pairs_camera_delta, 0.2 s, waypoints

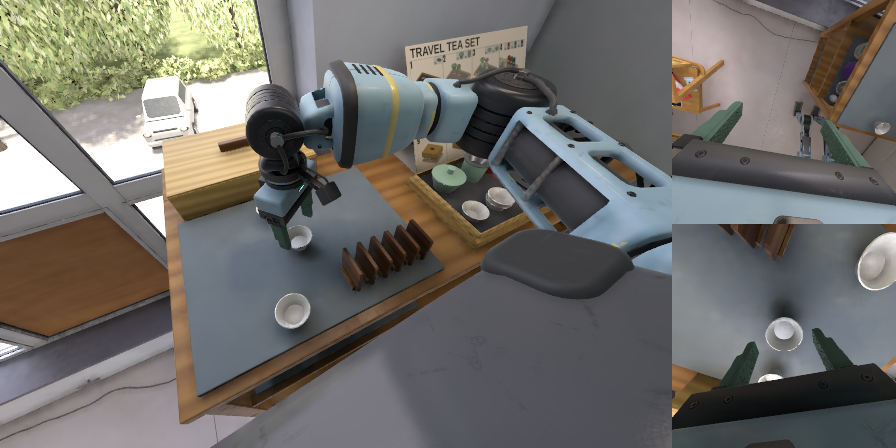R -76 5 466, 1 64 77, -40 71 -58, 76. L -487 87 118, 0 63 78, 87 -39 32, 110. Base. Head -30 51. Camera 439, 0 -63 -78

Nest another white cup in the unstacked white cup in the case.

R: position x=-2 y=+3 z=+2 rotation rx=+0.1 ry=-0.2 rz=+0.2 | L: position x=+0 y=+0 z=+0 | base forward=+0 left=+0 turn_left=+0.0
